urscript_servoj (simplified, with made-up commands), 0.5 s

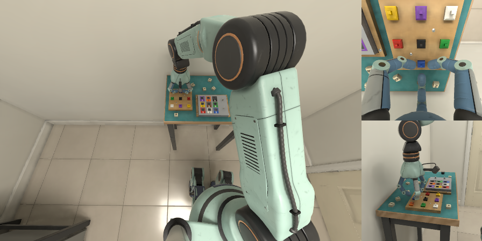R joints -28 38 83 -6 51 -34, 485 268 828, -1 0 -100, 41 91 -1, 27, tips 0 -21 133, 19 11 133, -19 11 133. Torso joints 203. Base. Camera 36 217 1429, 41 5 -91, 11 -99 0
servoj([-0.4852, 0.6656, 1.4464, -0.1072, 0.8815, -0.6015])
rq_move(206)
set_thumb([0.000, -0.021, 0.133])
set_index([0.019, 0.011, 0.133])
set_middle([-0.019, 0.011, 0.133])
set_torso([0.203])
set_base([0.000, 0.000, 0.0000])

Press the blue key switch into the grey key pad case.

servoj([-0.4832, 0.6817, 1.4547, -0.1093, 0.8575, -0.6072])
rq_move(230)
set_thumb([0.000, -0.015, 0.133])
set_index([0.012, 0.007, 0.133])
set_middle([-0.012, 0.007, 0.133])
set_base([0.000, 0.000, 0.0002])
